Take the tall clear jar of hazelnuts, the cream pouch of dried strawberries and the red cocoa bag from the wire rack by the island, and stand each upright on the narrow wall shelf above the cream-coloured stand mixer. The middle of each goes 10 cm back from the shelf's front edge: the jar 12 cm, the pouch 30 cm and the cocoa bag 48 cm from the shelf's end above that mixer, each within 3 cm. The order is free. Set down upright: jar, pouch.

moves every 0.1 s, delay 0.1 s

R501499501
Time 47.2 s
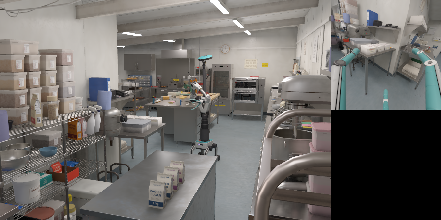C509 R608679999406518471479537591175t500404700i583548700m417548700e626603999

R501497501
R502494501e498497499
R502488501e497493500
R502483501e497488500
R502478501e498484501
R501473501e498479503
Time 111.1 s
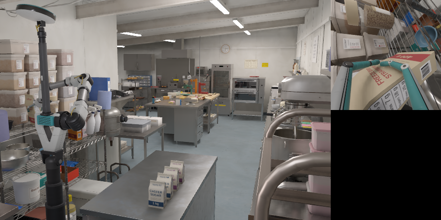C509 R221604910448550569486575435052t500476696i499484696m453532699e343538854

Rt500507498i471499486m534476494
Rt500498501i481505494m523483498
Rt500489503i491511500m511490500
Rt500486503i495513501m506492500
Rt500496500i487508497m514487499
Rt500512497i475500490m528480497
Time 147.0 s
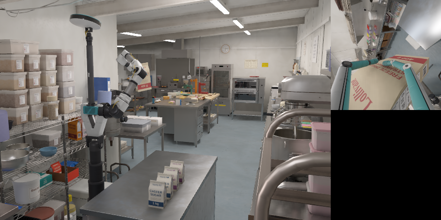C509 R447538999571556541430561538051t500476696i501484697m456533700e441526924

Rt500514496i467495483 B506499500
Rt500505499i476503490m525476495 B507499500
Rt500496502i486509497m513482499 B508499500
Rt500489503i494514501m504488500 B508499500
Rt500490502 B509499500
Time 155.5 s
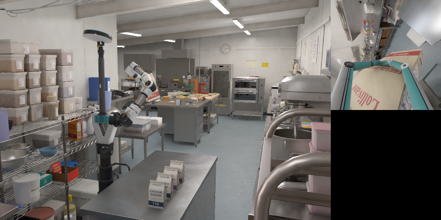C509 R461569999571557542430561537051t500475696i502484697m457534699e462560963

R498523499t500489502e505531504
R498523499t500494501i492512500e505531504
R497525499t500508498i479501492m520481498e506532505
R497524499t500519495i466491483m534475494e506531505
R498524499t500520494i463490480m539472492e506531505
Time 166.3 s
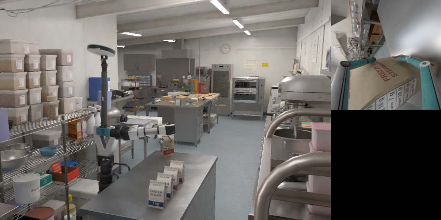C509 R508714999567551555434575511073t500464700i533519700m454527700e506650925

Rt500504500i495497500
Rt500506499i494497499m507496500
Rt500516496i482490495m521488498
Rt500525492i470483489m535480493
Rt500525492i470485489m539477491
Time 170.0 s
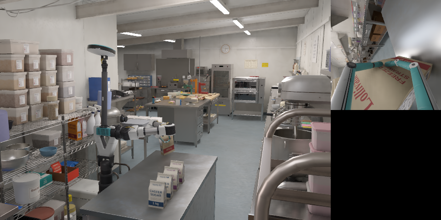C509 R508699999567551555434575511041t500484694i507492690m461536698e506649922

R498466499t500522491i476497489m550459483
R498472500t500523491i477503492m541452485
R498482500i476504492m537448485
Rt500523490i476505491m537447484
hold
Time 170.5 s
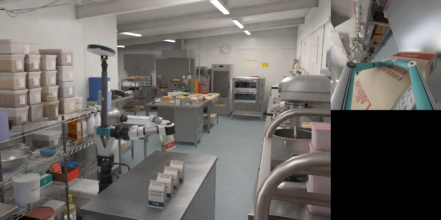C509 R508691999567551555434575511041t500483694i507491690m459534699e505648921

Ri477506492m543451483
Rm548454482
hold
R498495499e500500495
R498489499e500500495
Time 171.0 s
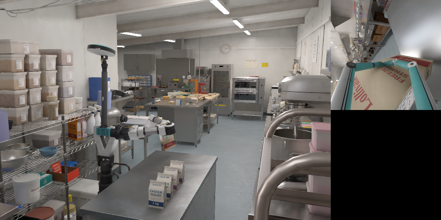C509 R508691999567551555434575511041t500484694i506493691m454529699e505647921

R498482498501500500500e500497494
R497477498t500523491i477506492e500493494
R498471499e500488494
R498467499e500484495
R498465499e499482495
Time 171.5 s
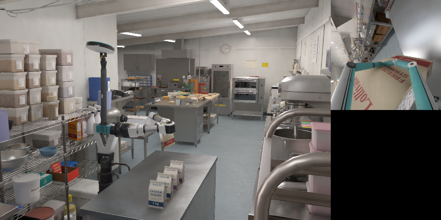C509 R508681999567550555434575512041t500484694i506493691m454529699e505643921

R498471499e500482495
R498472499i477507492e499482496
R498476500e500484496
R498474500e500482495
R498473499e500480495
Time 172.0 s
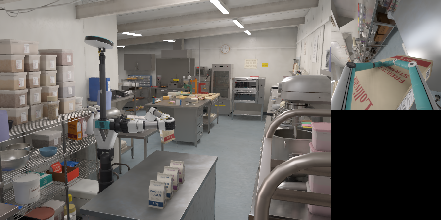C509 R508670999567550555434575512041t500484694i506493691m454529699e505635921

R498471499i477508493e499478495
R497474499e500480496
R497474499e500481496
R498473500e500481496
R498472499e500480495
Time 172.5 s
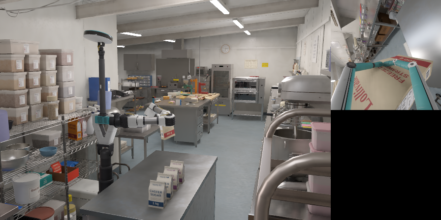C509 R508659999567550555434575512041t500484694i506493691m454529699e505625921

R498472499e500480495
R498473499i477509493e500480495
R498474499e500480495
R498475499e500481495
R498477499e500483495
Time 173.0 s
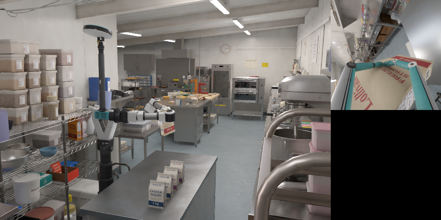C509 R508649999567550555434575512041t500484694i506493691m454529699e505617921

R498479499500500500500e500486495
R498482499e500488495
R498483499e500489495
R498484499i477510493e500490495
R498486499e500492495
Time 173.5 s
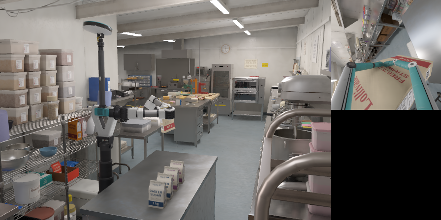C509 R508642999567550555434575511041t500484694i506494691m453529699e505611921

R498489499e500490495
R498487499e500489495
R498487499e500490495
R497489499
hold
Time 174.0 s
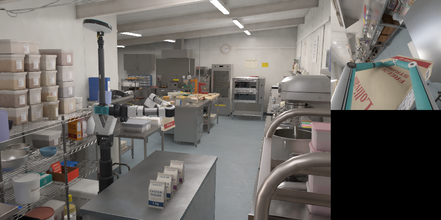C509 R508638999567550555435575512040t500484694i506494691m453529699e505607921

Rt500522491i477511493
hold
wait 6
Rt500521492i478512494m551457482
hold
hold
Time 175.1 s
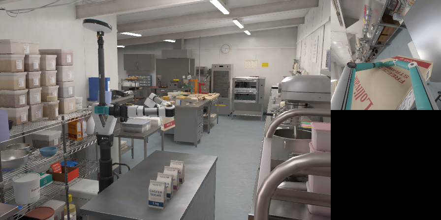C509 R508637999567550555434575512040t500485694i506495691m453529699e505607921

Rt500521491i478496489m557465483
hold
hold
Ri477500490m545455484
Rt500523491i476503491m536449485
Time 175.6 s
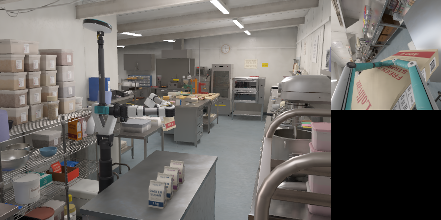C509 R508637999567550555434575512041t500484694i507490690m465538699e505607921

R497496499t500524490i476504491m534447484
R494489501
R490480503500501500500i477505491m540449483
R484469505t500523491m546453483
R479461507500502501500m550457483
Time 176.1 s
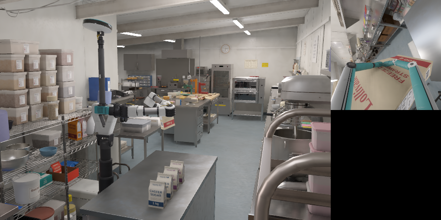C509 R506633999567550554434575512041t500484694i506493690m453528699e505606925

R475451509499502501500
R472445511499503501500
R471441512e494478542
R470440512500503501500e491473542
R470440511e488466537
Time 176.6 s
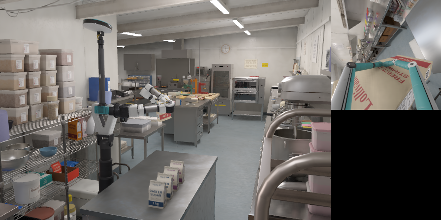C509 R495611999568552551434574513041t500484694i506493691m453528699e503598943

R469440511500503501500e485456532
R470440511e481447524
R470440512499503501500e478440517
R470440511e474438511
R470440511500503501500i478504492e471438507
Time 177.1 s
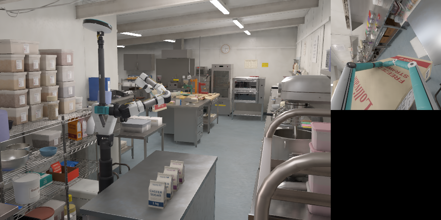C509 R482583999570554547433573515041t500484694i506493691m453528699e494574956

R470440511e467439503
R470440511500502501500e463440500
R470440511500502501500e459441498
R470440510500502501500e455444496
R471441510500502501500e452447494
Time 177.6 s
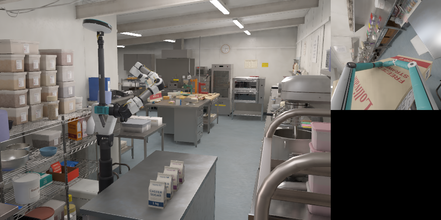C509 R471561999571555545433572517041t500484694i506493691m453528699e476547958

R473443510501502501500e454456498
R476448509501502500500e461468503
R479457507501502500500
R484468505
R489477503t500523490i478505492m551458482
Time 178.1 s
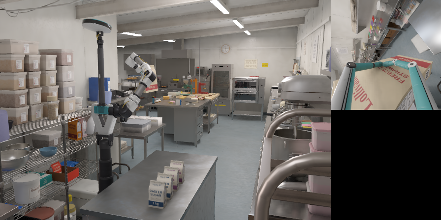C509 R462541999571556542433572519041t500484694i506493691m453528699e458533960

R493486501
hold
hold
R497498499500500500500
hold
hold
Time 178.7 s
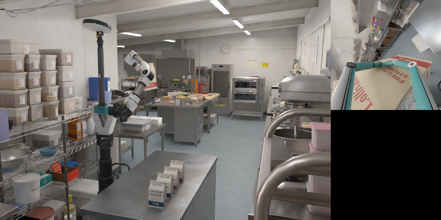C509 R461538999572556542433572519041t500484694i506493691m453528699e456532960

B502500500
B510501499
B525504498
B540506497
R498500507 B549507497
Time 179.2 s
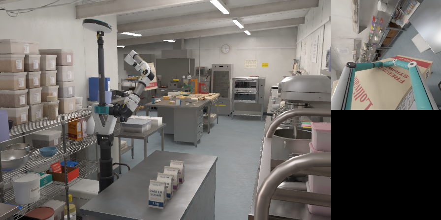C509 R463538999572556542433572519041t500484694i506493691m453528699e458532970

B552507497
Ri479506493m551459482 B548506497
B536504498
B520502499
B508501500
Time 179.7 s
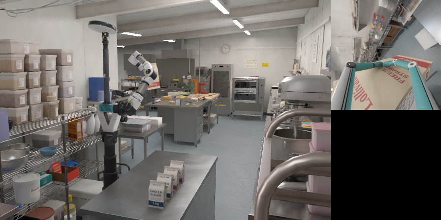C509 R468539999572556541433572519041t500484694i506493691m453528699e463532989

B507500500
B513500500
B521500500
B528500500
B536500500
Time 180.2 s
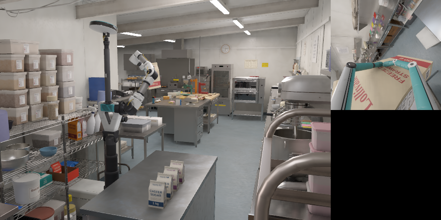C509 R472538999572556541433572520041t500484694i506493691m453529699e466532997

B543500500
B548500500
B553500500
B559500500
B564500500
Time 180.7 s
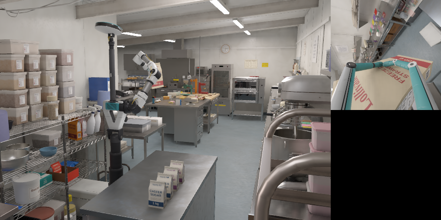C509 R480538999572556541433572520041t500484694i506493691m453529699e475532999

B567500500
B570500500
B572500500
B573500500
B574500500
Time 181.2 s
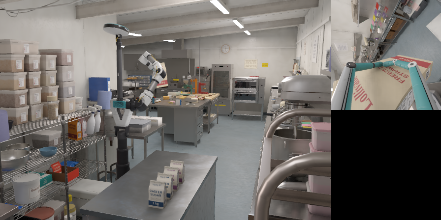C509 R493538999572556541433572520041t500484694i506493691m453529699e488532999

B575500500
B574500501
Ri478507493m551458482 B572500501
B570500500
B568500500
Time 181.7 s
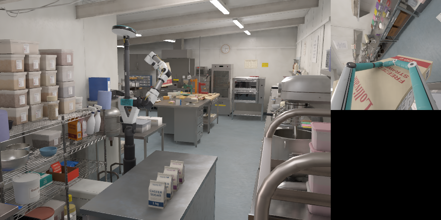C509 R506538999572556541433572519041t500484694i506493691m453529699e502532999

B564500500
B559500500
B554500500
B549500500
B544500500
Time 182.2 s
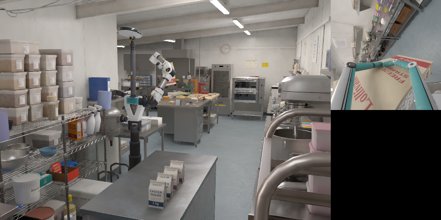C509 R517538999572556541433572519041t500484694i506493691m453529699e512532999

B537500500
B530500500
B523500500
B516500500
B509500500
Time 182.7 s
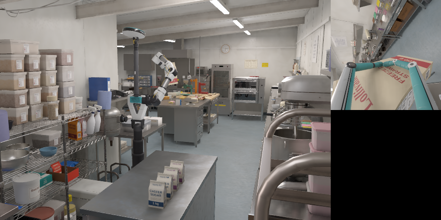C509 R523538999572556541433572519041t500484694i506493691m453529699e518532999

B505500498
B510498490
B521496479
B534493468
B544490458
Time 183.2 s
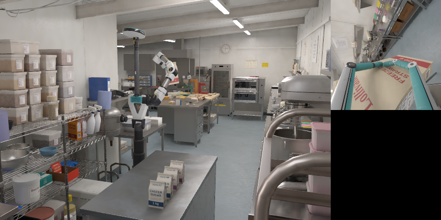C509 R530537999574555538434572522040t500484694i506493691m453529699e524532999

Ri478508493 B552488450
B559487443
B563485439
B566485436
B566485437
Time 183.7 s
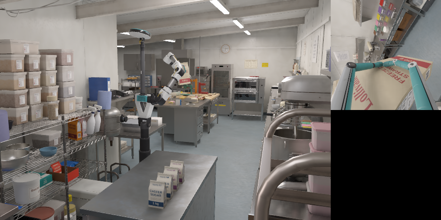C509 R570538999580556523440572535040t500485694i506493691m453529699e545532999

B563486439
B558486443
B552488449
B544490458
B534493468
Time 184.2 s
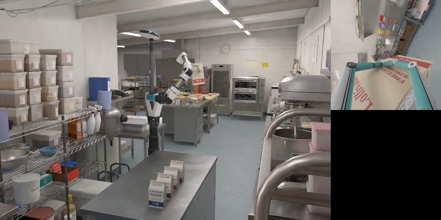C509 R611538999583556506448572547040t500485694i506493691m453529699e565532999

B522496478
B510499490
hold
hold
hold
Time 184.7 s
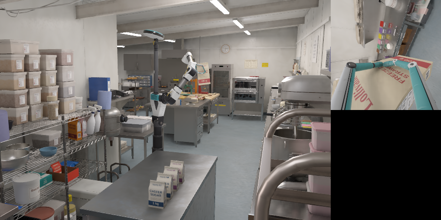C509 R620538999583556502451572549040t500485694i506493691m453529699e568531999

hold
hold
hold
Ri479509494m552458482
hold
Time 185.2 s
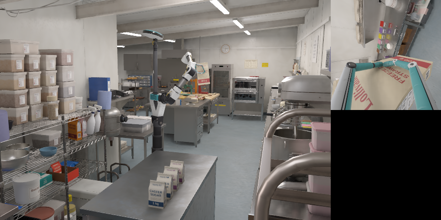C509 R620538999583556501451572549040t500485694i506494691m453529699e569532999

hold
hold
B501500500
B505500500
B509501499
B513501498
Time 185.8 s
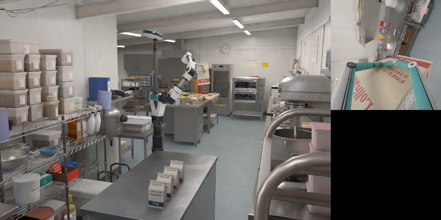C509 R621538999583556502451572549040t500485694i506494691m453529699e570532999

B517501498
B521501498
B525502498
B529502497
B533502496
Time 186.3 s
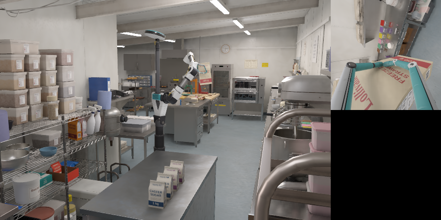C509 R629538999583556501451572550040t500485694i506494691m453529699e578532999

B536502496
R498498500 B540503496
B544503496
B547503495
B550503495
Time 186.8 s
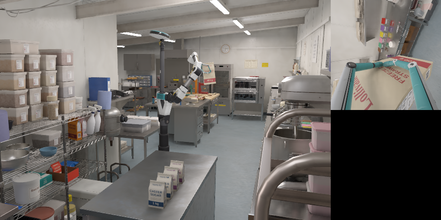C509 R645538999583556500452572550040t500485694i506494691m453529699e593532999

B553504495
B556504494
B559504494
B562504493
B564504493
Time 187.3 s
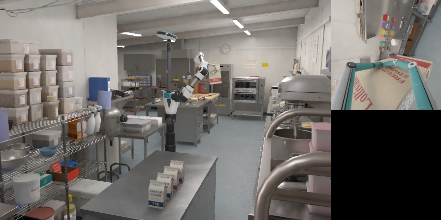C509 R667538999583556498453572551040t500485694i506494691m453529699e615532999

B566504493
B568504493
B570504493
B572504493
B574505493
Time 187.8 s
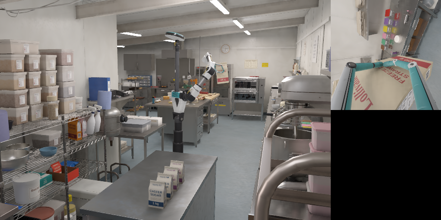C509 R695538999583556496454572553040t500485694i506494691m453529699e641532999

B575505492
B576505492
B577504492
Rm552459482 B578505492
B578505492
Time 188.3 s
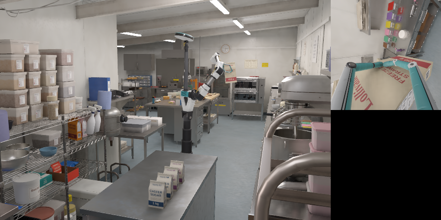C509 R727538999583556493456572554040t500485694i506494691m453529699e671532999

B578505492
B578504492
B578505492
B578505492
B577505492
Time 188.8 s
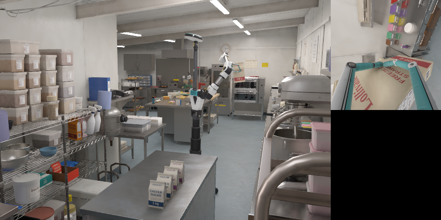C509 R761538999582556491458572555040t500485694i506494691m453529699e703532999

B576504492
B575504492
B574505492
B573505492
B571505493
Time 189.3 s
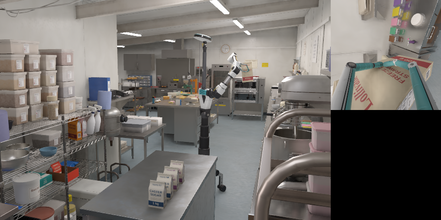C509 R794538999582556488459572556040t500485694i506494691m453529699e733532999

B569504493
B567504493
B565504493
B562504494
B560504494
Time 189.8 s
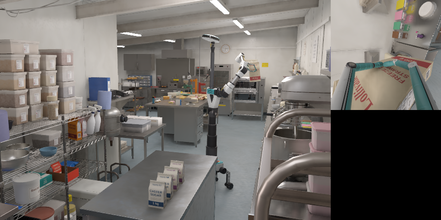C509 R827538999582556486461572557040t500485694i506494691m453529699e761532999

B557503494
B554503494
B551503495
B548504495
Ri479510495 B545503495
